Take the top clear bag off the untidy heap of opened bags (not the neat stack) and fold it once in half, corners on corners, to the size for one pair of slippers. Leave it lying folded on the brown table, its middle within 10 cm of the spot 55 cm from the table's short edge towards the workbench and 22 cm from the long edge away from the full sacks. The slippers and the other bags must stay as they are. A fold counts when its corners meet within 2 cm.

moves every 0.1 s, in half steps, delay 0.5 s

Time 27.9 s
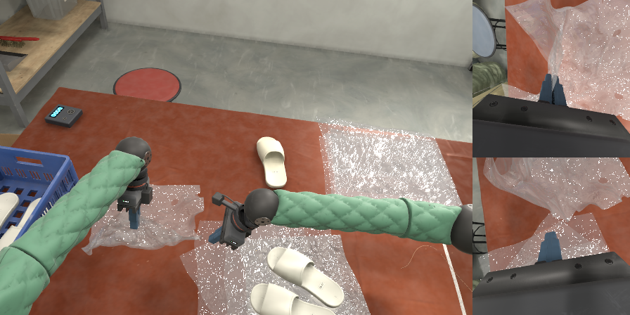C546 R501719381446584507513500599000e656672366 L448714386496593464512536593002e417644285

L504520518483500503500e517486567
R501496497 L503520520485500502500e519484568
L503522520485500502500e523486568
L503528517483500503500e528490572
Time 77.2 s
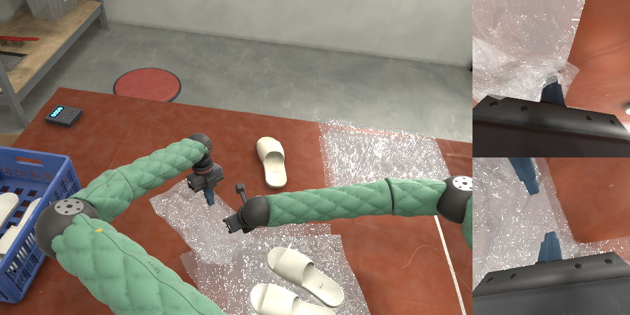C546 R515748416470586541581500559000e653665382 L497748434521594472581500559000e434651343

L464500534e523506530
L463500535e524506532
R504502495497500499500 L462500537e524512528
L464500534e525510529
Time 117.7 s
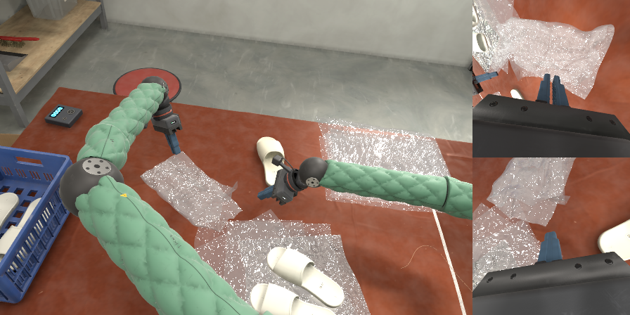C546 R537732431437576516525500597000e690674379 L469716460531588465441547566007e444636355

hold
R479512501 L526506477
R455526504e439524504 L549514454
R445530503e430522505 L554518446
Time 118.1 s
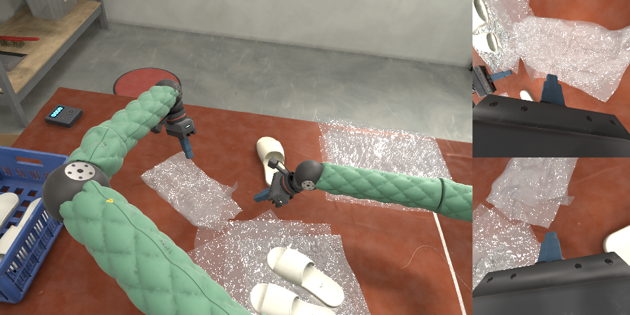C546 R535734430438576516525500597000e688675379 L480713453532588465441547566000e440633350

R449526505 L553518449500498500500
R464522503 L548516452
R478518502 L540514454e498502497
R483514503 L538512455e499500498
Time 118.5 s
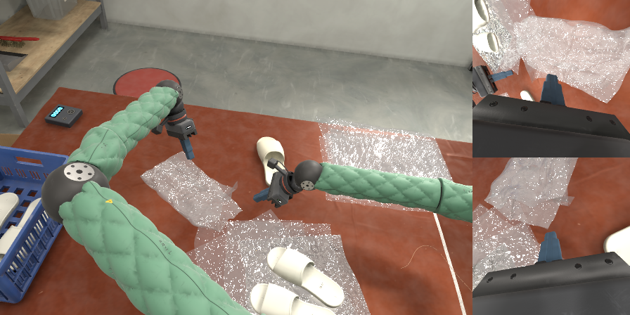C546 R533735430437576516525500597000e686676379 L482714451532588465441547566000e439633349

R482516502 L540514454e498512501
R488518500 L539530448e498518501
R497522499 L542548446e501518502
R503514501 L530566461
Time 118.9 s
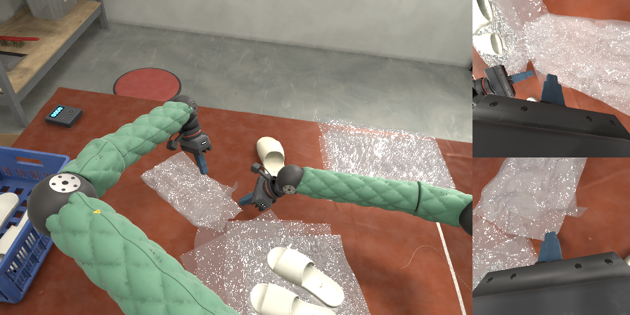C546 R522742431438577515525501597000e674680380 L493719440532588465441547565000e435635343

L516576481
L507572489
L503562489
L501548490500500500500e514518522
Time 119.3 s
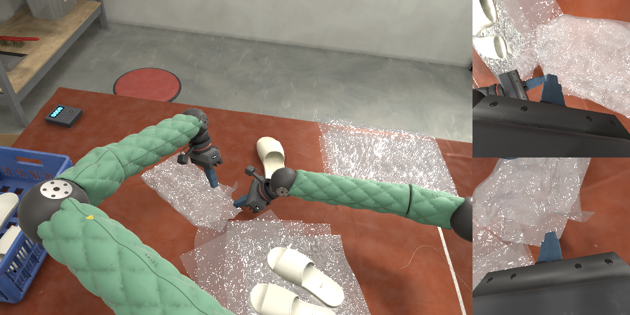C546 R518747432437576515524500597000e670682379 L502724430532588465441547565000e432635340

L500532493
R502504499 L500514496
L501504497
hold
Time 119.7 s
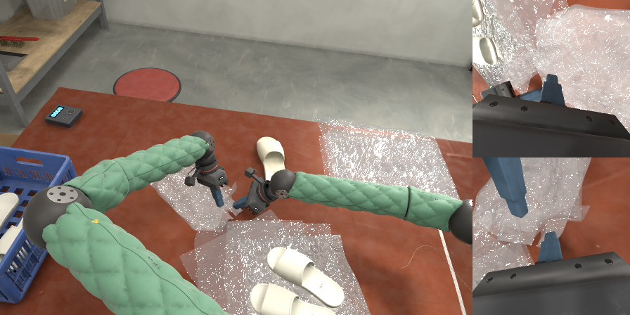C546 R518748432437576515524500597000e670684379 L506740425532588465441547565000e433641341

L501502497
hold
hold
hold
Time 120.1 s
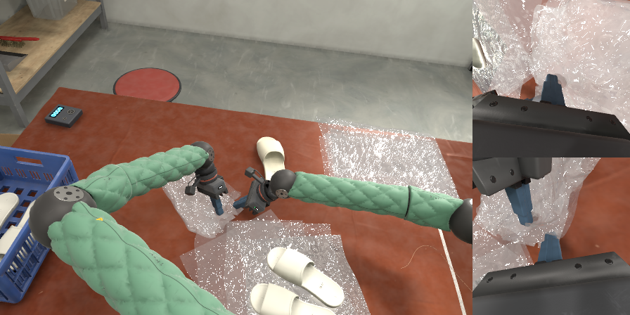C546 R518748432437576516525500597000e669683379 L506748424532588465441548565000e434643343

hold
hold
hold
hold
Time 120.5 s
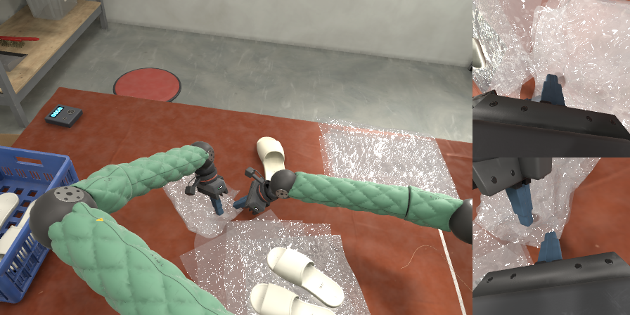C546 R518748432437576516525500597000e669683379 L506748424532588465441548565000e434643343

hold
hold
hold
hold
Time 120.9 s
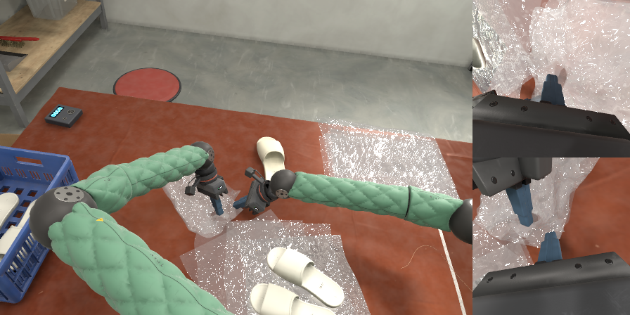C546 R518748432437576516525500597000e669683379 L506748424532588465441548565000e434643343

hold
hold
hold
hold
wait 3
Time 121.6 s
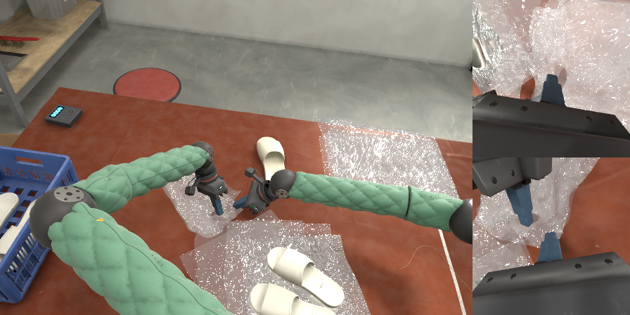C546 R518748432437576516525500597000e669683379 L506748424532588465441548565000e434643343

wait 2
L496500493
L491498489
L486498485
L484498482
L483498480
L484500482
L490502487
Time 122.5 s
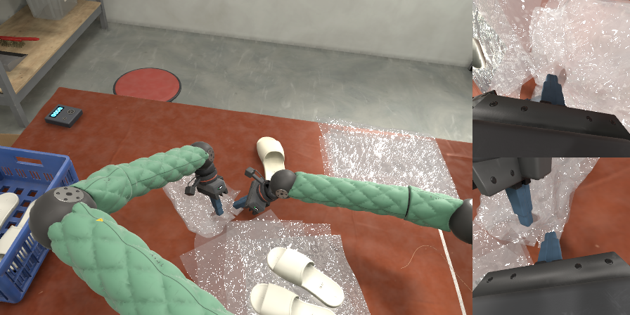C546 R518748432437576516525500597000e669683379 L506748424532588465441548565000e434643343

L496504493
hold
hold
hold
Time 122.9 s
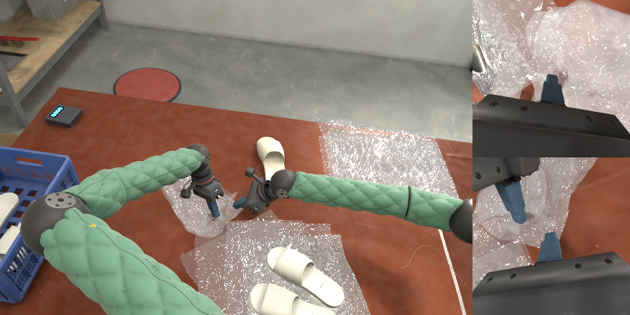C546 R518748432437576516525500597000e669683379 L503748420532588465441548565000e431643339

hold
L497504495
hold
hold
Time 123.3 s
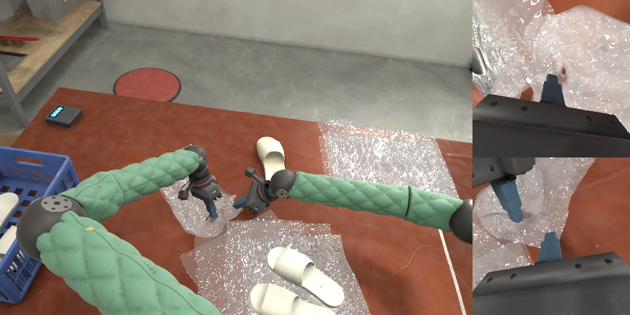C546 R518748432437576516525500597000e669683379 L502748419533588465441548565000e431643338

R518486491
R535466488
R542452488
R537446487
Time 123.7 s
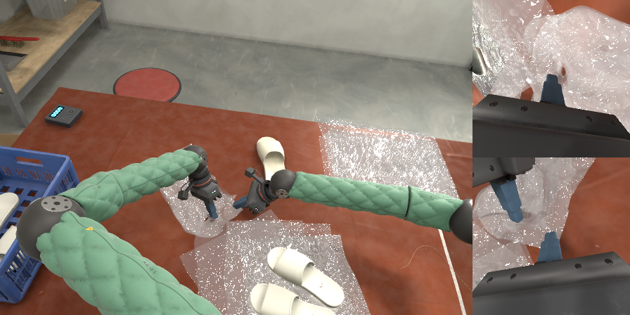C546 R518748432437576516525500597000e669683379 L501748419533588465441548565000e431643338

R527430490e525464506
R511418495
R482440504
R454476509
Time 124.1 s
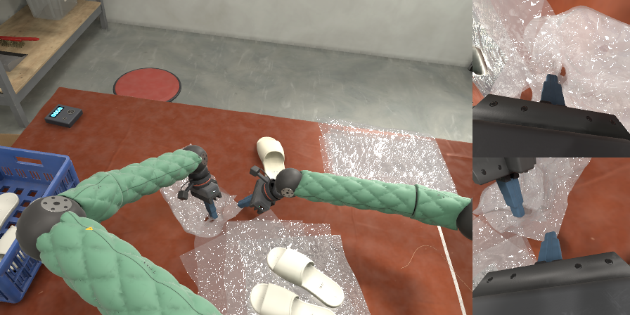C546 R523744431437576516525500597000e674681379 L501748419533588465441548565000e430643338

R445490513
R445494513e434504503
R447518509e432516500
R454546505e435536493
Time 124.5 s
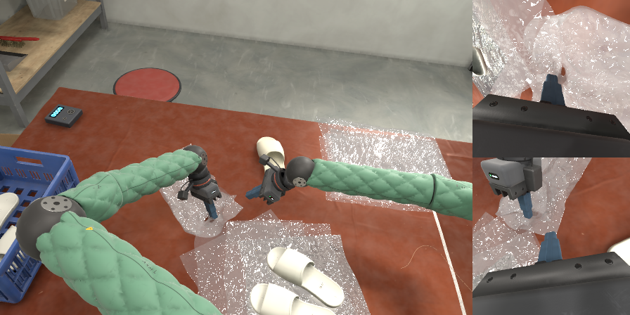C546 R527729430437576516525500597000e681673381 L501748419533588465441548565000e430643337

R476566499e456546489
R495570491
R508560490
R513546490 L501504497
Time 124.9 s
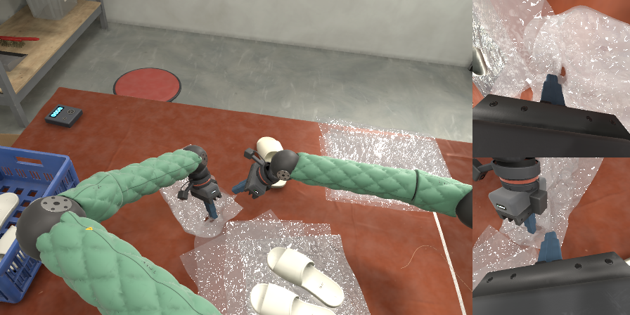C546 R515728433437576515525500597000e669672382 L501748419533588465441548565000e430643338

R519526493
R525508492 L500504496
R528500492
R528500492
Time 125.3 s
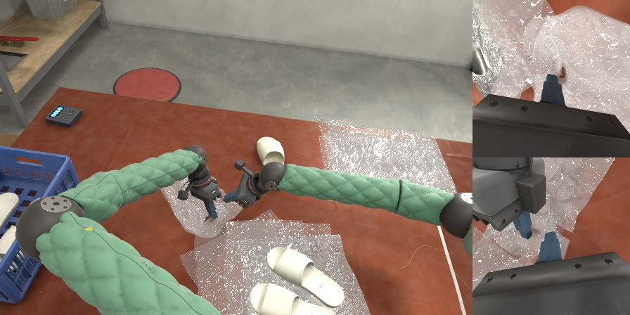C546 R510743433437576515525501597000e662679380 L501748419533588465441548565000e430643337

R517498494
R505498497
hold
hold
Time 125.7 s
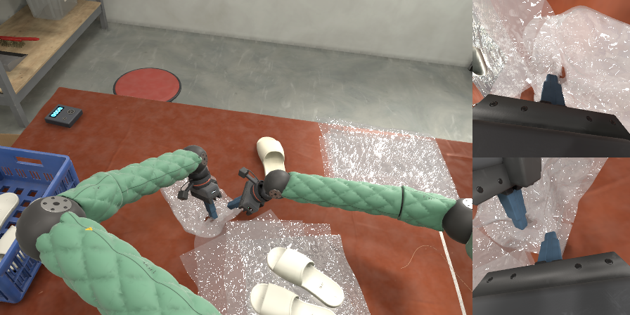C546 R514748431437576516525500597000e665683379 L501748419533588465441548565000e430643337

L500504496
hold
R502498499
hold
